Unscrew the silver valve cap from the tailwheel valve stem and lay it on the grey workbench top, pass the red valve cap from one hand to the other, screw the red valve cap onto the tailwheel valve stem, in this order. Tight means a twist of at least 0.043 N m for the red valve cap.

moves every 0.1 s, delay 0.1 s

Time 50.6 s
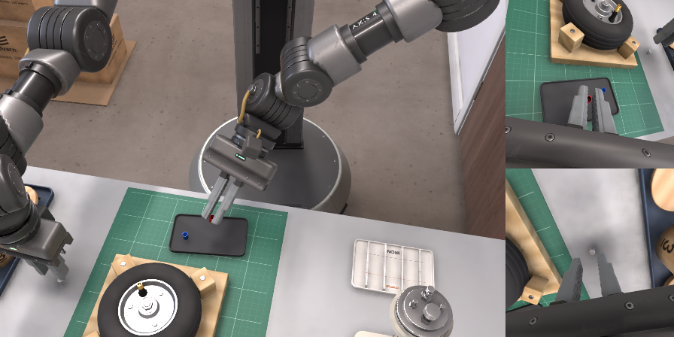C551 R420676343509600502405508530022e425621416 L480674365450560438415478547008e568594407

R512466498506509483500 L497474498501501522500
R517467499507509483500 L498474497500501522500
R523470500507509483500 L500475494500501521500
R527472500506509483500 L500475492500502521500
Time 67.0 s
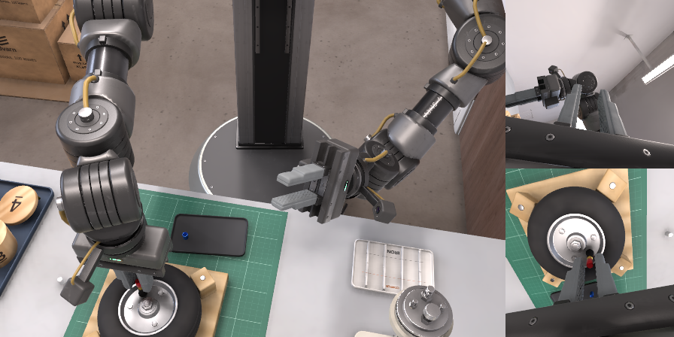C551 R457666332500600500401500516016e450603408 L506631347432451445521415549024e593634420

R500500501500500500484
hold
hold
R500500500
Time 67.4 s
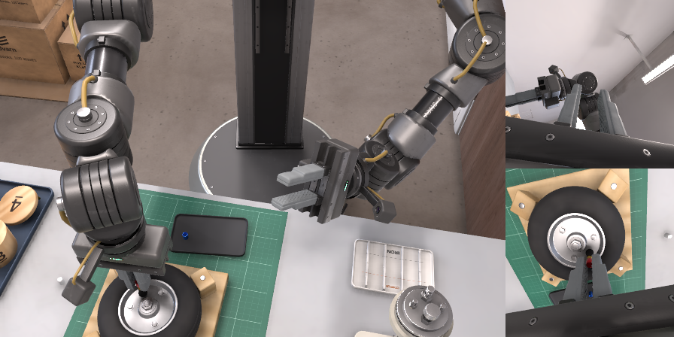C551 R457666332500600500401500515009e449603409 L506631347432451445521415549024e593634420

R500500500500504500500
R500500500500521500500e500499500
R500500500500540500500
R500500500500552500500
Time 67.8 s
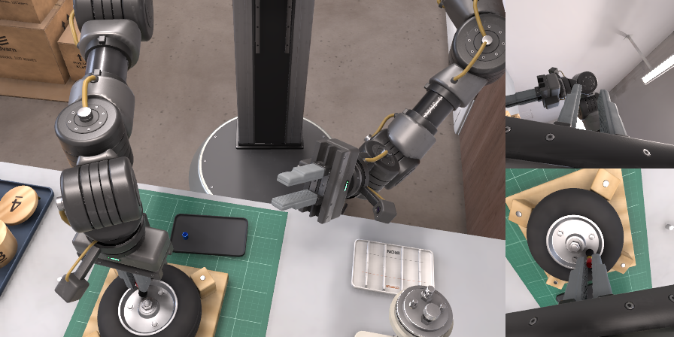C551 R457666332500600500409500542008e450604409 L507631347432451445521415549024e593634420

R500500500500556500500
R500500500500556500500
R500500500500557500500
R500500500500556500500
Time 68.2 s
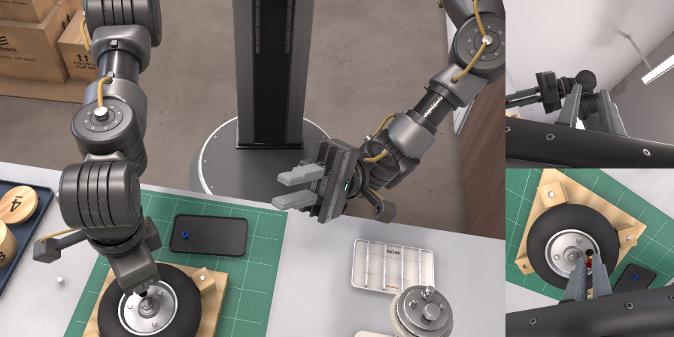C551 R457666332500600500458500591008e452607409 L507631347432451445521415549024e593634420

R500500500500556500500e504493499
R500500500500556500500e502498500
R500500500500555500500e500500499
R500500500500556500500e500500500
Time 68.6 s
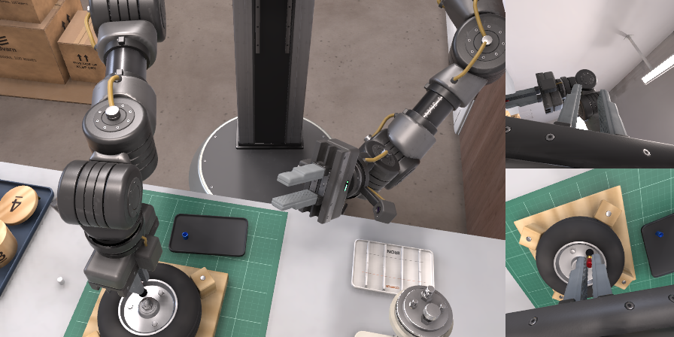C551 R457666332500600500536500593008e454604409 L507631347432451445521415549024e593634420

R500500500500557500500e500500500
R500500500500557500500e500500500
R500500500500556500500e500500500
R500500500500555500500e500500500
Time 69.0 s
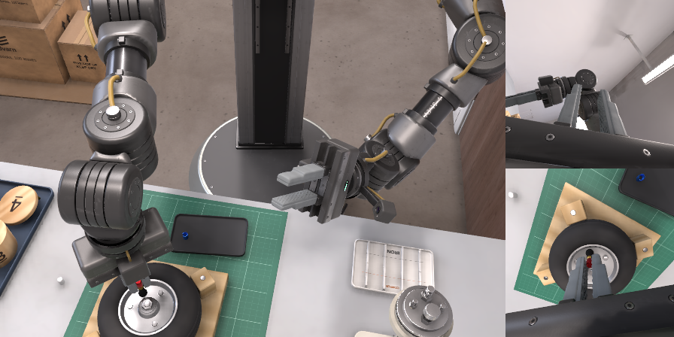C551 R457666332500600500592500539008e454604409 L506631347432451445521415549024e593634420

R500499500500556500500e500500500
R500499500500556500500e500500500
R500499500500557500500e500499500
R500499500500557500500e499501501
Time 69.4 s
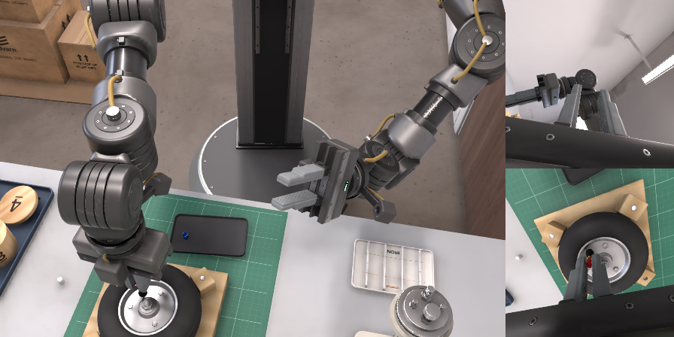C551 R457666332500600500592500462008e454604409 L506631347432451445521415549024e593634420

R500499500500556500500e499501501
R500499500500557500500
R500499500499556500500e502499499
R500499500499557500500e501505500
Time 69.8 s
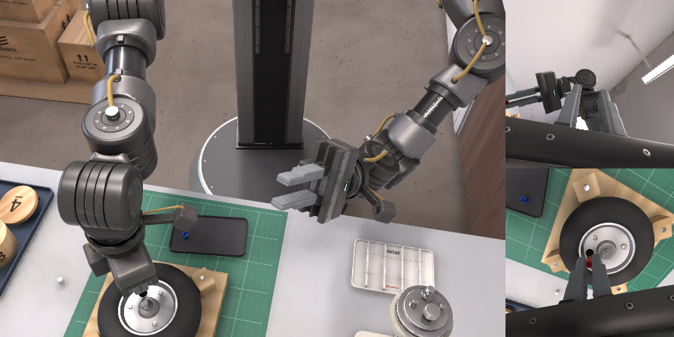C551 R457666332500600500536500407008e454603409 L506631347432451445521415549024e593634420

R500499500500556500500e499503501
R500499500500557500500e499499500
R500499500500557500500e499501501
R500499500500557500500e499501501
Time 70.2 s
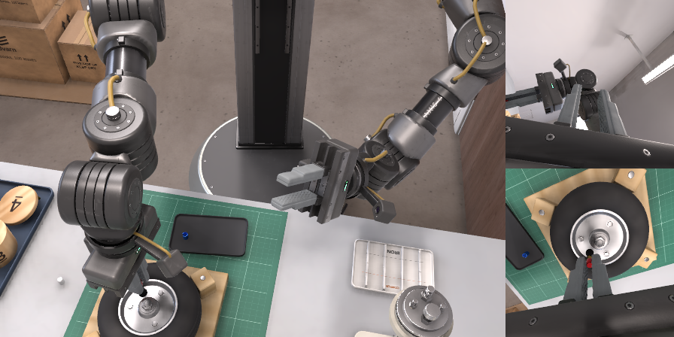C551 R457666332500600500459500409008e454604409 L506631347432451445521415549024e593634420

R500499500500555500500e500497500
R500499500500538500500
R500499500500520500510e500501501
R500499500500507500508
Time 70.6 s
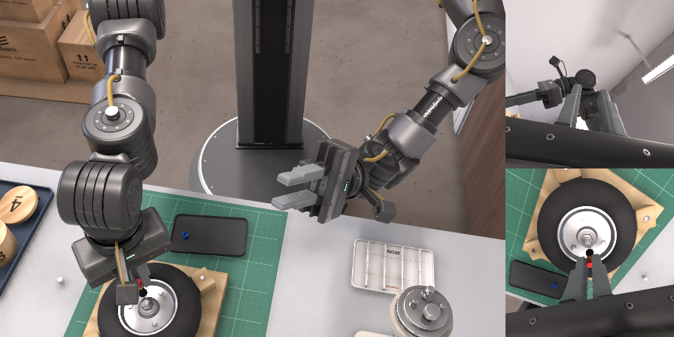C551 R457666332500600500412500452008e454603409 L507631347432451445521415549024e593634420

hold
R500500500500500500500
hold
R500500500
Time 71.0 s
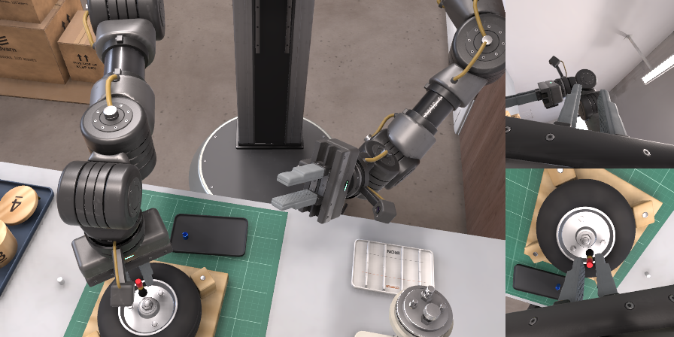C551 R457666332500600500411500455016e454603409 L507631347432451445521415549024e593634420

hold
hold
hold
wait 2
R500500500500478500500e501504502
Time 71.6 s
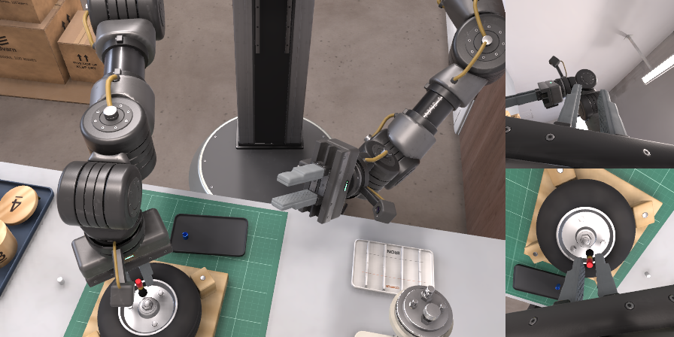C551 R457666332500600500411500455016e454603409 L507631347432451445521415549024e593634420

R500500500500455500500e499508502
R500500500500444500500e497511503
R500499500500444500500
R499500501500443500500e491504501
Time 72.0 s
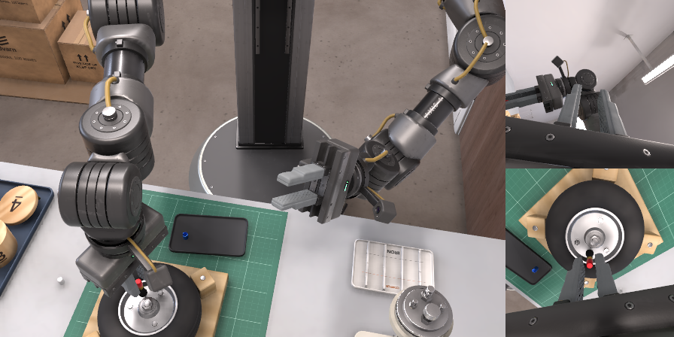C551 R457666332500600500452500412016e453606409 L507631347432451445521415549024e594634420

R499500501500443500500
R500500501500444500500
R501500500500443499500e495491498
R500500500500443499500e497496499
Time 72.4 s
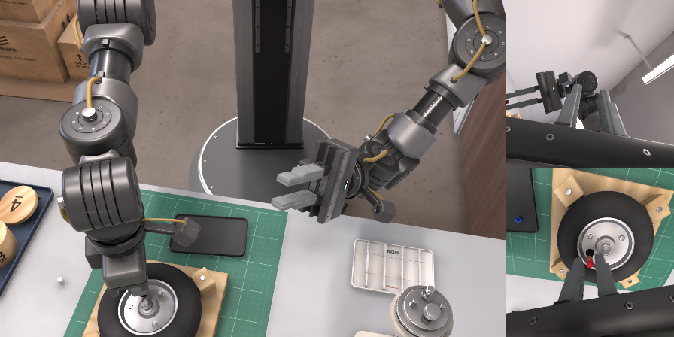C551 R457666332499600500531500405016e450605409 L506631347432451445521415549024e593634420

R500499500500444500500e499499500
R500499500500444500500e501498500
R500500500500444500500e501499500
R500500500500443500500e501499500
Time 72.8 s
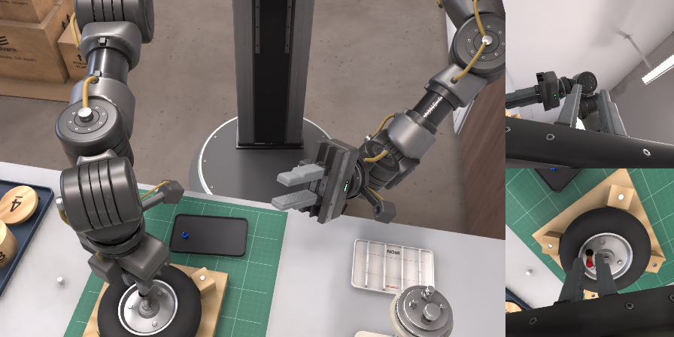C551 R457666332500600500590500456016e449604409 L506631347432451445521415549024e593634420

R500500500500443500500e501500500
R500499501500443500500e501500499
R500499501500444500500e500499499
R499500500500444500500e502499500
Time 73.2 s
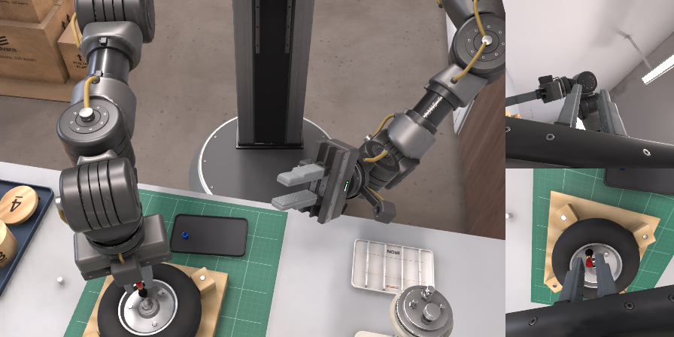C551 R457666332501600500594499535016e450604409 L507631347432451445521415549024e593634420

R500500500500443500500e503501500
R501500500500443501500e503500500
R500500501500443501500e499499500
R500500501500443500500e500500499
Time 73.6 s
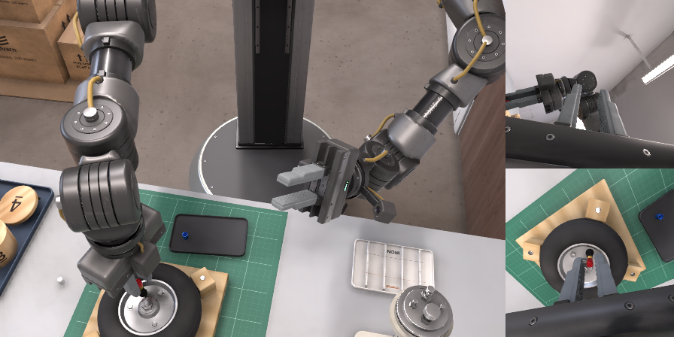C551 R457666332500600500540500592016e450604409 L507631347432451445521415549024e593634420

R499499500500444500500e499500500
R500500500500443500500e501502500
R500500500500443500500e500501500
R500500500500443500500e500501500
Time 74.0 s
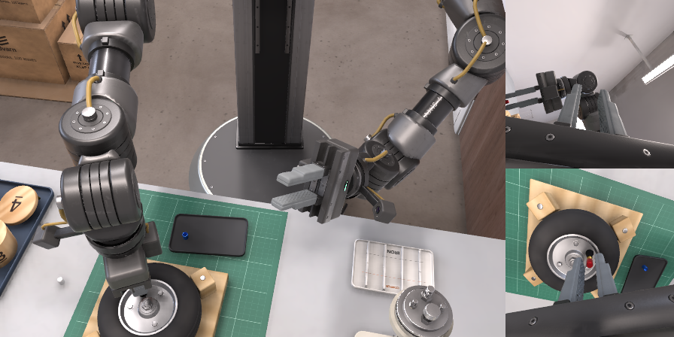C551 R457666332500600500460499592016e450604409 L506631347432451445521415549024e593634420

R500499500500443500500e499500500
R500500500500443500500e498498500
R500500500500448500500e497496500
R500499499500466500500
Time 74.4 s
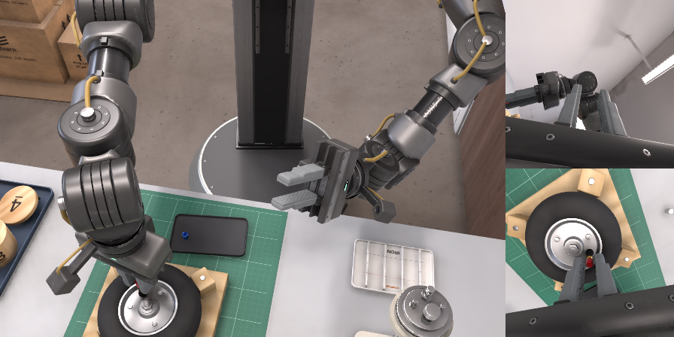C551 R457666332499600500406499535016e450604409 L506631347432451445521415549024e593634420

hold
R500500500500498500500
R500500500500500500484
Re499508502
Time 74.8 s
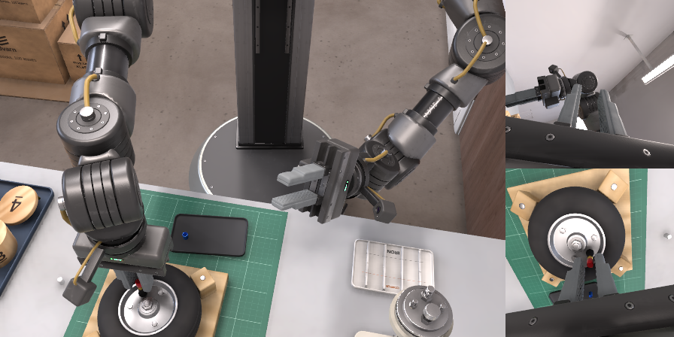C551 R457666332499600500401499515016e450601408 L507631347432451445521415549024e593634420

Re499508502
Re499503501
R500500501500504500500e499501501
R500500501500522500500
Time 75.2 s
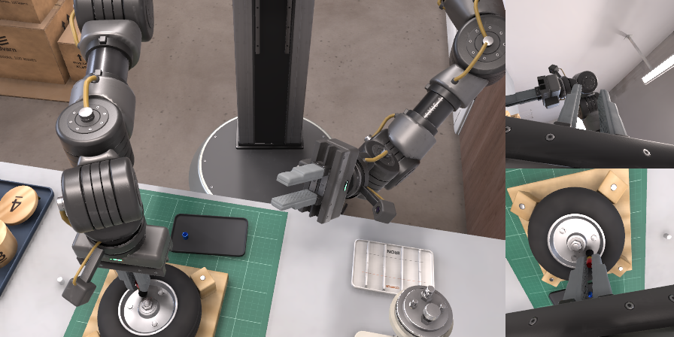C551 R457666332499600500401499515008e450603408 L506631347432451445521415549024e594634420

R500500501500543500500
R500500501500555500500
R500500501500556500500
R500500501500556500500
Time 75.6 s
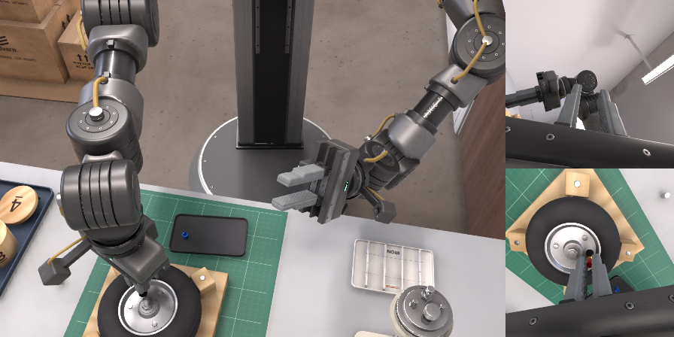C551 R457666332499600500427499568008e451606409 L507631347432451445521415549024e593634420

R501500501500556500500e506491498
R501500500500557500500e503491499
R501500500500556500500e500496500
R500500500500557500500e499499500
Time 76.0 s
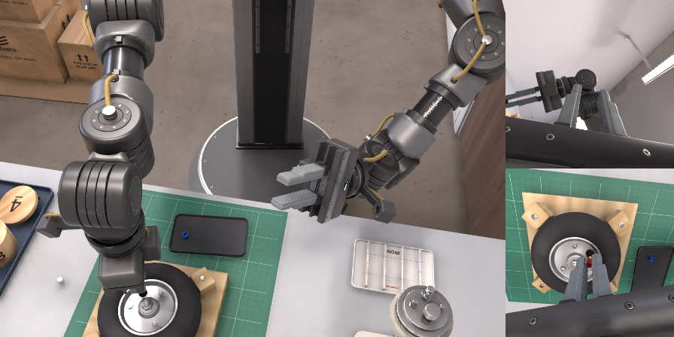C551 R457666332500600500508500600008e453604409 L506631347432451445521415549024e593634420

R500500500500557500500e500499500
R500500500500556500500e500499500
R500500500500556500500e500500500
R500500500500556500500e500501500
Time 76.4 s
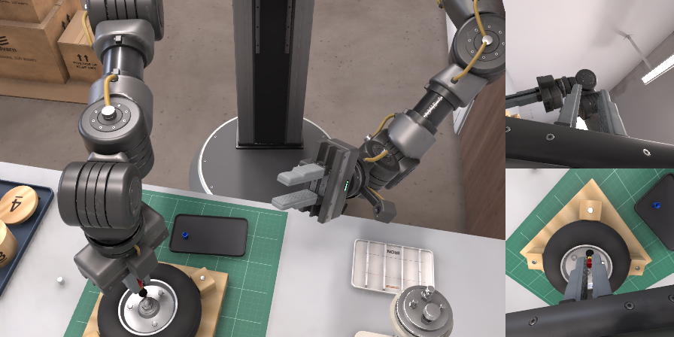C551 R457666332500600501570500571008e453604409 L507631347432451445521415549024e593634420

R500500500500557500500e500500500
R500500500500557500500e500502501
R500500499500557500500e500502502
R500500499500557500500
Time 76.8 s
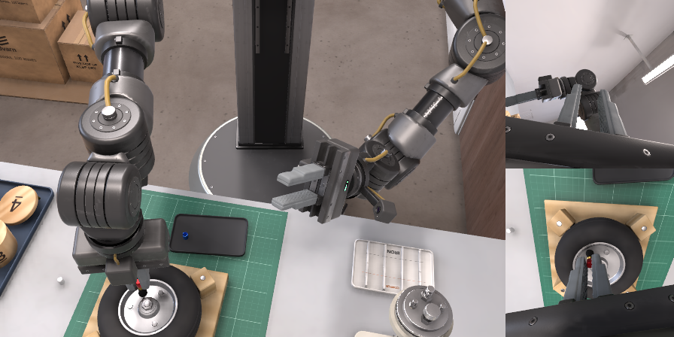C551 R457666332500600501600500498008e453604409 L507631347432451445521415549024e593634420

R500500499499556500500e503502501
R500500499499555500500e503505502
R500500499500556500500e500504502
R500500499500557500500e499501501
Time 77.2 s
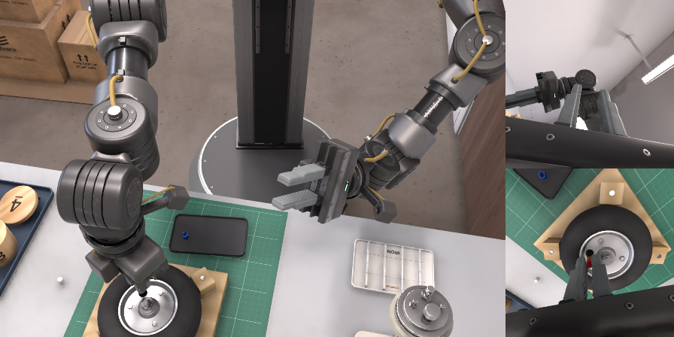C551 R457666332500600500569500427008e454604409 L507631347432451445521415549024e593634420

R500500499500556500500e500501501
R500500500500557500500e502500501
R500500500499557500500e503500499
R499500500500556500500e501500501
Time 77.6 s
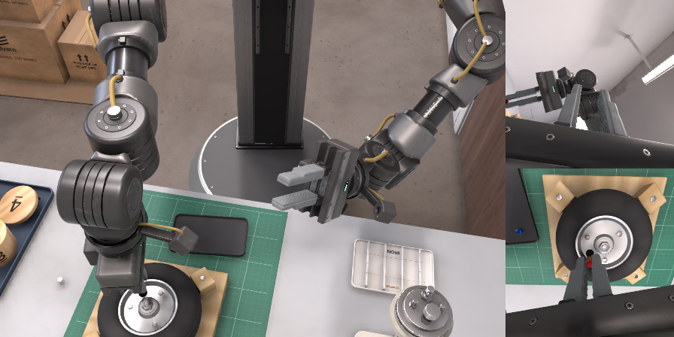C551 R457666332501600500495500400008e454604409 L507631347432451445521415549024e593634420

R499500500500556500500e500499500
R499500500500557500500e500499500
R500500500500553501500e501499500
R500500500500537501500
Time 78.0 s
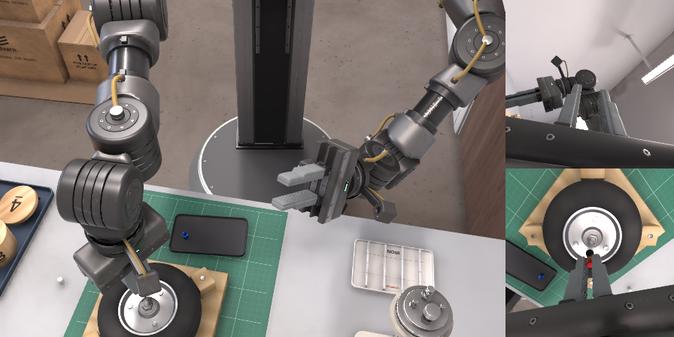C551 R457666332500600499420500441008e455604409 L507631347432451445521415549024e593634420

R500500500500519500510e500502501
R500500500500506500508
R500500500500501500500
hold
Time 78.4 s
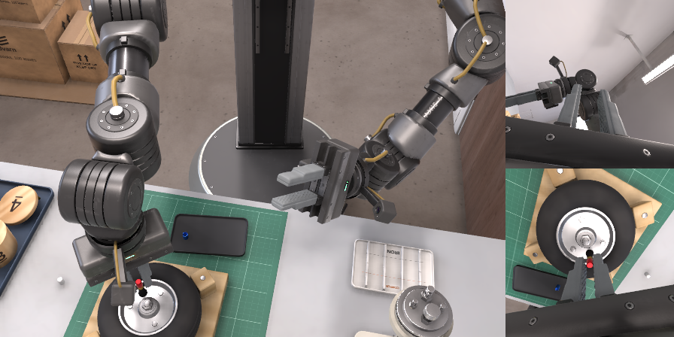C551 R457666332500600500411499455018e455604409 L506631347432451445521415549024e593634420

hold
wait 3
R500499501500478500500
R500499501500455500500
R499500500500444500500
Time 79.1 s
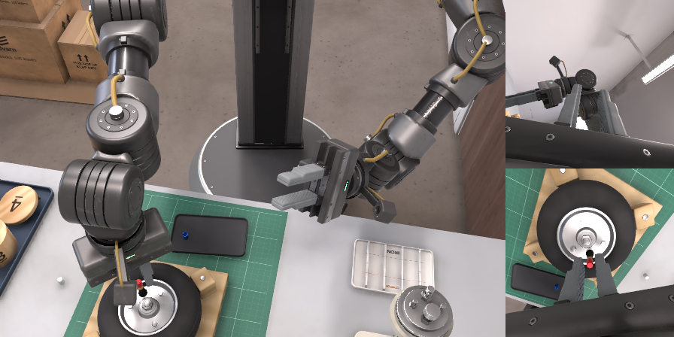C551 R457666332500600499416500446016e454605409 L507631347432451445521415549024e593634420

R499500500500443500500
R500500500500444500500e489495498
R500501501500444500500
R500499501500443499500e492485496
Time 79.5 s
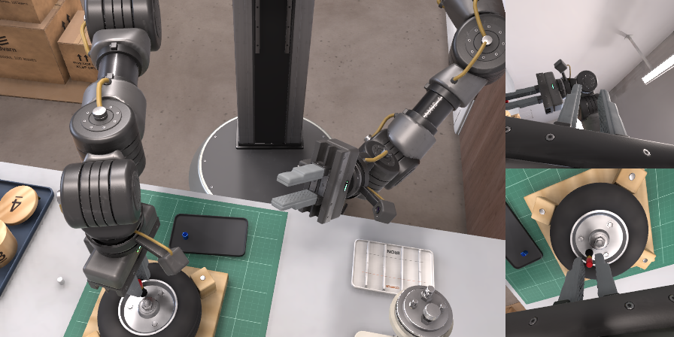C551 R457666332500600499480499402016e451608410 L506631347432451445521415549024e593634420

R500500500501443499500e499491499
R500499500500443500500
R501500501500443500500e501500499
R499498500500443500500e501496499
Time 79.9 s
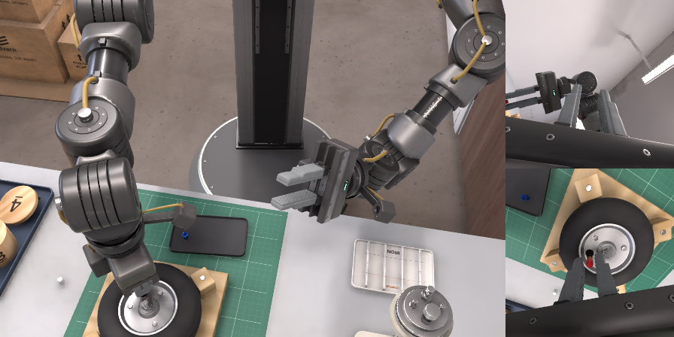C551 R457666332501600500558500418016e449605409 L506631347432451445521415549024e593634420

R500500501500443500500e502497499
R500500501500443500500e502502500
R500500500500443500500e502500500
R501500500500443500500e502499500
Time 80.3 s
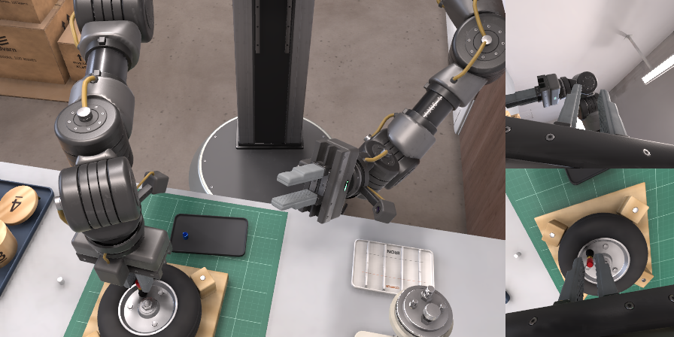C551 R457666332501600500599499485016e449604409 L506631347432451445521415549024e593634420

R500499500500443500500e502499500
R500500500500443501500e503500501
R500500500500443501500e502500501
R500499500500443500500e500499501
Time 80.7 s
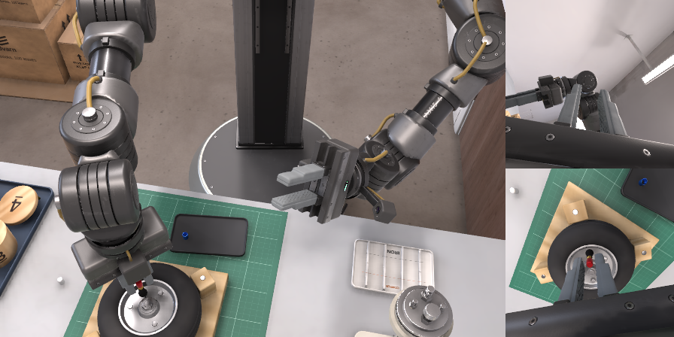C551 R457666332500600501579499561016e450604409 L506631347432451445521415549024e593634420

R500500500500443500500e500500500
R500500500500443500500e499500501
R500500501500442500500e499502500
R500499500500442500500e498501501
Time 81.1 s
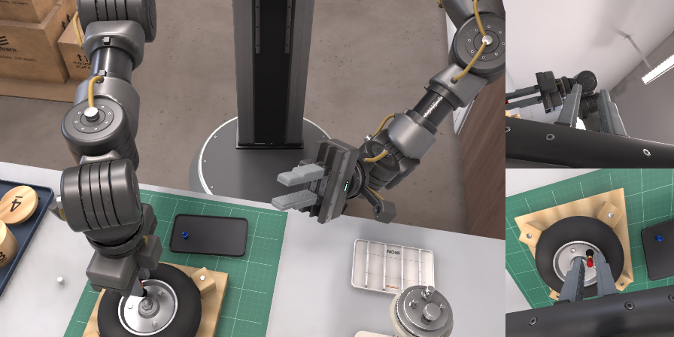C551 R457666332500600500500500600016e450604409 L506631347432451445521415549024e593634420

R500500500500443500500e498500501
R500500500500444500500e498500501
R499500500500443500500e498500500
R499500500500443500500e498498500
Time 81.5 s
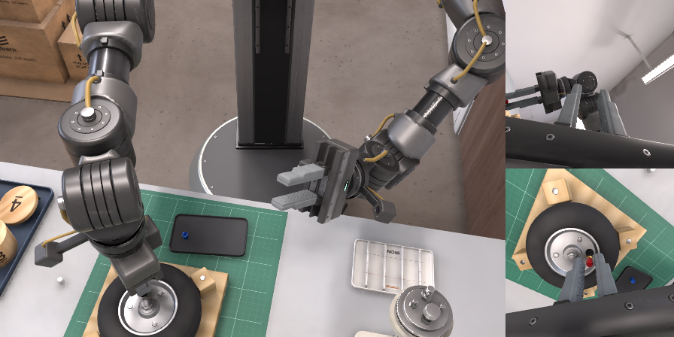C551 R457666332499600500435500576016e450604409 L506631347432451445521415549024e593634420

R500500500500446500500e499499500
R500499499500466500500
R500500500e500502501
R500499500500498500500e500503501
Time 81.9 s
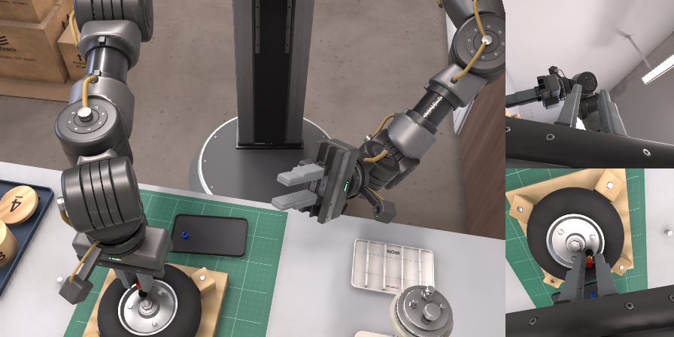C551 R457666332499600500401499517016e449603408 L506631347432451445521415549024e593634420

R500501501500500500484e499504501
Re499500500
hold
R500500500
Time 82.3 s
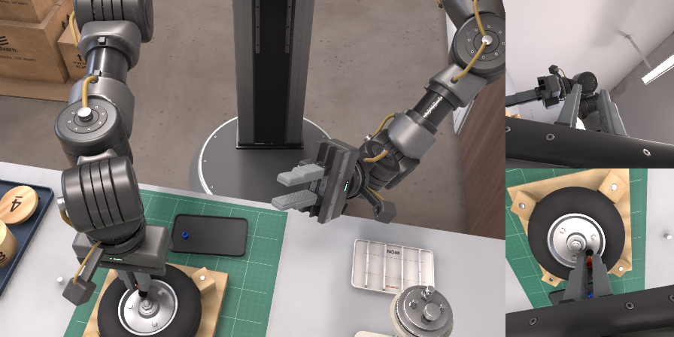C551 R457666332499600500401499515009e449604409 L507631347432451445521415549024e593634420

R500500500500504500500
R500500500500522500500e502502501
R500500500500543500500e502502501
R500500500500554500500e502502501
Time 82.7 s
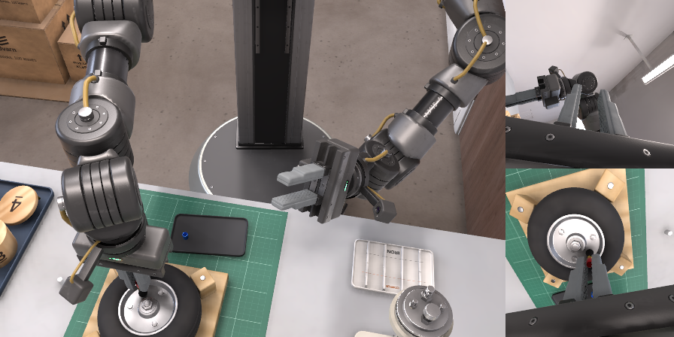C551 R457666332500600500404500526008e450604409 L507631347432451445521415549024e593634420

R500500500500556500500
R500500500500556500500
R500500500500557500500
R500500500500556500500
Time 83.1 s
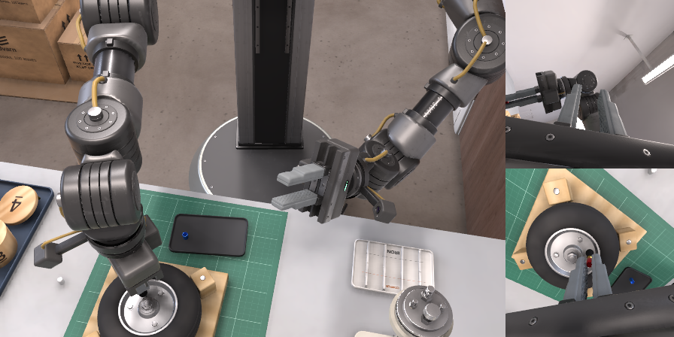C551 R457666332500600500459500591008e452606409 L507631347432451445521415549024e593634420

R500500500500557500500e505495501
R500500500500556500500e501499500
R500500500500556500500e501500500
R500500500500556500500e501499501
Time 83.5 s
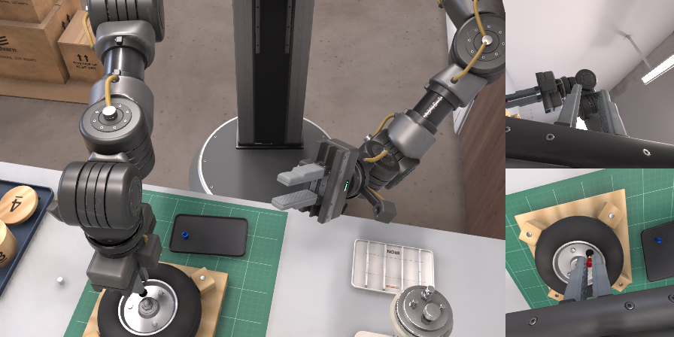C551 R457666332500600500528500596008e453604409 L507631347432451445521415549024e593634420

R500500500500556500500e500500500
R500500500500556500500e500499500
R500500500500556500500e499500500
R500500500500556500500e500500500
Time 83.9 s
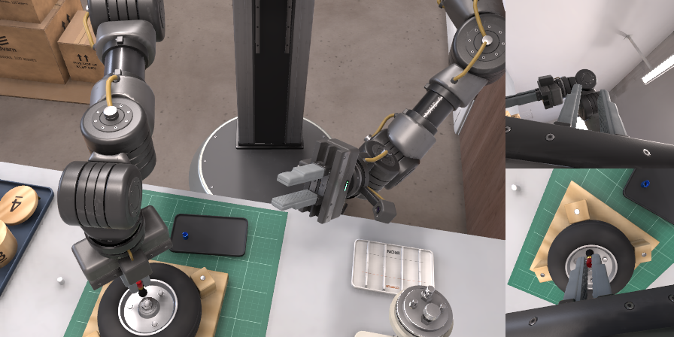C551 R457666332500600500588500547008e454604409 L507631347432451445521415549024e593634420

R500500500500556500500e500500500
R500500500500556500500e500501500
R500500500500556500500e500500500
R500500500500557500500e501500500
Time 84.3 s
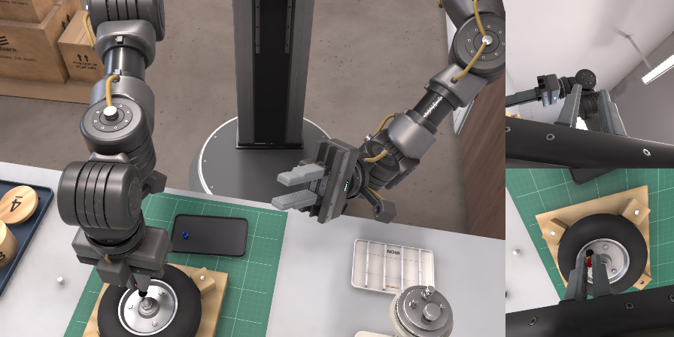C551 R457666332500600500595500470008e454604409 L507631347432451445521415549024e593634420

R500499500500557500500e502500501
R500499500500556500500e500501500
R500499500500557500500e500501501
R500499500500557500500e500501501
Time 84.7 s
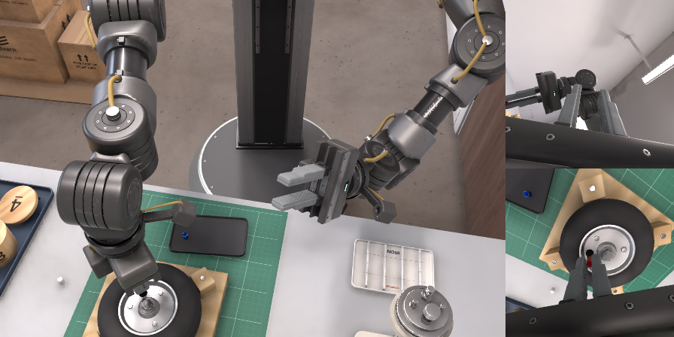C551 R457666332500600500544500410008e454604409 L507631347432451445521415549024e593634420

R500499500500557500500e501500501
R500499500500556500500e502498501
R500499500500557501500e501499501
R500499500500556501500e500501500
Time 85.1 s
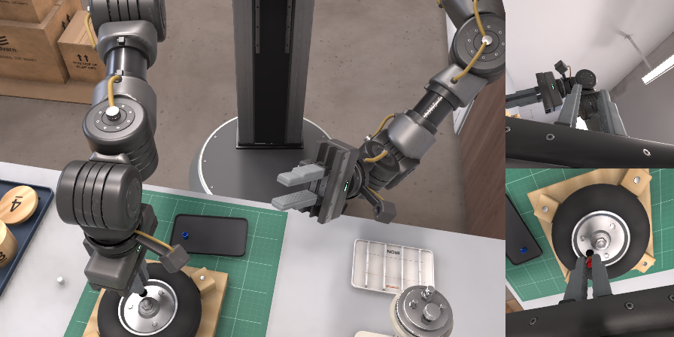C551 R457666332501600500457500410008e454604409 L507631347432451445521415549024e593634420

R500499500500553500500
R500499500499537500500e503497499
R500499500500519500510e500502502
R500499500500506500508
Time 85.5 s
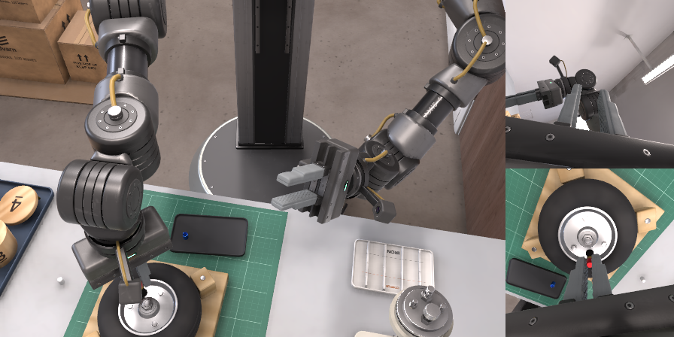C551 R457666332500600500412500452008e455604409 L507631347432451445521415549024e593634420

hold
R500500501500500500500
hold
hold
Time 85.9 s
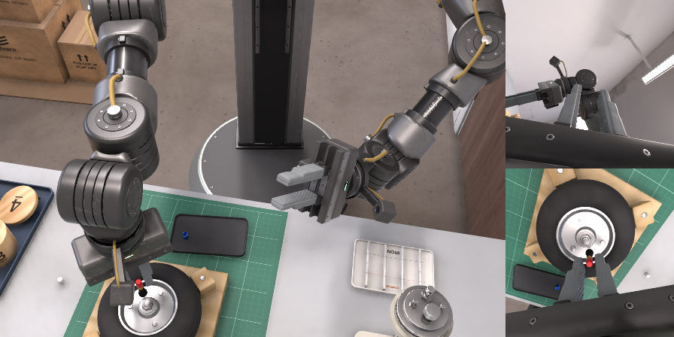C551 R457666332500600500411500455016e454604409 L506631347432451445521415549024e593634420

R500500500
hold
hold
R500500500500477500500
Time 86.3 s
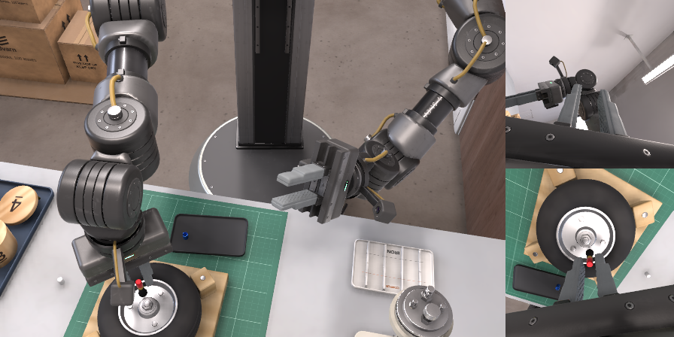C551 R457666332500600500411500455016e454604409 L507631347432451445521415549024e593634420

R500500500500455500500
R499500500500445500500
R499500500500444500500
R500500500500443500500
